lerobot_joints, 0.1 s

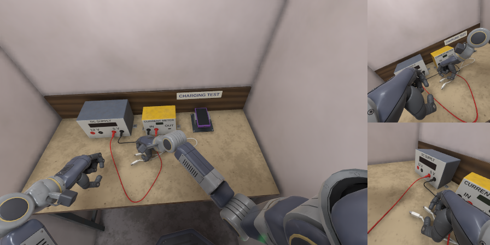R joints -12 20 -18 78 27 -54 10, 493 97 33, -14 43 -89, 92 39 5, 10, tips 18 29 106, 18 65 108, 6 44 74, -10 40 66, -22 39 60. L joints 28 -6 3 129 44 -89 -24, 380 205 158, 16 -34 -93, -96 17 -23, 11, tips 18 -29 106, 18 -65 108, 6 -44 74, -10 -40 66, -21 -39 60. Torso joints 615. Base. Camera 108 -16 673, 63 -14 -76, -21 -98 0
{"right_j1.pos": -12.2, "right_j2.pos": 20.3, "right_j3.pos": -17.8, "right_j4.pos": 78.1, "right_j5.pos": 26.6, "right_j6.pos": -54.4, "right_j7.pos": 9.8, "right_grip.pos": 11, "right_thumb_x.pos": 17.6, "right_thumb_y.pos": 29.1, "right_thumb_z.pos": 106.0, "right_index_x.pos": 17.9, "right_index_y.pos": 64.8, "right_index_z.pos": 107.8, "right_middle_x.pos": 6.1, "right_middle_y.pos": 43.5, "right_middle_z.pos": 74.2, "right_ring_x.pos": -10.0, "right_ring_y.pos": 40.1, "right_ring_z.pos": 66.0, "right_little_x.pos": -21.6, "right_little_y.pos": 39.3, "right_little_z.pos": 59.6, "left_j1.pos": 28.4, "left_j2.pos": -6.1, "left_j3.pos": 2.9, "left_j4.pos": 129.3, "left_j5.pos": 43.7, "left_j6.pos": -89.4, "left_j7.pos": -23.8, "left_grip.pos": 11, "left_thumb_x.pos": 17.9, "left_thumb_y.pos": -28.7, "left_thumb_z.pos": 106.4, "left_index_x.pos": 17.8, "left_index_y.pos": -65.4, "left_index_z.pos": 107.8, "left_middle_x.pos": 6.0, "left_middle_y.pos": -43.6, "left_middle_z.pos": 74.0, "left_ring_x.pos": -9.6, "left_ring_y.pos": -40.3, "left_ring_z.pos": 65.7, "left_little_x.pos": -21.0, "left_little_y.pos": -38.7, "left_little_z.pos": 59.8, "t1.pos": 615.2, "forward.pos": 0.0, "left.pos": 0.0, "turn_left.pos": 0.0}

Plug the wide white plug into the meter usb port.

{"right_j1.pos": -13.7, "right_j2.pos": 19.2, "right_j3.pos": -18.3, "right_j4.pos": 75.4, "right_j5.pos": 25.9, "right_j6.pos": -49.8, "right_j7.pos": 10.2, "right_grip.pos": 10, "right_thumb_x.pos": 17.5, "right_thumb_y.pos": 31.1, "right_thumb_z.pos": 106.0, "right_index_x.pos": 17.9, "right_index_y.pos": 62.8, "right_index_z.pos": 107.8, "right_middle_x.pos": 5.8, "right_middle_y.pos": 43.6, "right_middle_z.pos": 74.5, "right_ring_x.pos": -10.3, "right_ring_y.pos": 40.2, "right_ring_z.pos": 66.3, "right_little_x.pos": -21.5, "right_little_y.pos": 39.3, "right_little_z.pos": 59.6, "left_j1.pos": 28.4, "left_j2.pos": -6.1, "left_j3.pos": 2.9, "left_j4.pos": 129.3, "left_j5.pos": 43.7, "left_j6.pos": -89.4, "left_j7.pos": -23.8, "left_grip.pos": 11, "left_thumb_x.pos": 17.8, "left_thumb_y.pos": -28.1, "left_thumb_z.pos": 107.0, "left_index_x.pos": 18.3, "left_index_y.pos": -65.3, "left_index_z.pos": 107.8, "left_middle_x.pos": 6.2, "left_middle_y.pos": -43.6, "left_middle_z.pos": 74.0, "left_ring_x.pos": -9.7, "left_ring_y.pos": -40.4, "left_ring_z.pos": 65.7, "left_little_x.pos": -20.8, "left_little_y.pos": -38.7, "left_little_z.pos": 59.9, "t1.pos": 615.2, "forward.pos": 0.0, "left.pos": 0.0, "turn_left.pos": 0.0}
